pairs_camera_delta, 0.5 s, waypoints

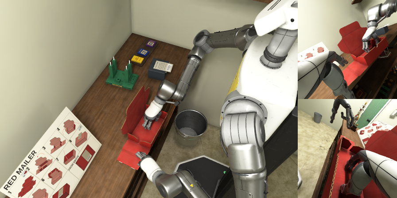R 22 139 1387, -3 62 79, -70 55 -46, 52, tips 13 16 134, 25 83 135, 7 86 135, -11 43 72. L -7 314 1178, -16 29 94, 63 77 -13, 104, tips 9 8 133, 26 -111 135, 7 -112 136, -11 -43 71. Base. Camera 2014, 2 -62 -79

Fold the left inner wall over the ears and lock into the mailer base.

R: position x=+1 y=+7 z=+10 rotation rx=-0.5 ry=+0.2 rz=+0.2 grip=-15 thumb thumb_x=+2 thumb_y=+11 thumb_z=-1 index index_x=+1 index_y=+1 index_z=+0 middle middle_x=+0 middle_y=-1 middle_z=+1 ring ring_x=+0 ring_y=+0 ring_z=+0 | L: position x=+16 y=+68 z=+56 rotation rx=+12.0 ry=-5.5 rz=+15.5 grip=-31 thumb thumb_x=+3 thumb_y=-15 thumb_z=+0 index index_x=+0 index_y=+16 index_z=+0 middle middle_x=+0 middle_y=+19 middle_z=-1 ring ring_x=+0 ring_y=+0 ring_z=+0 | base forward=+0 left=+0 turn_left=+0.0
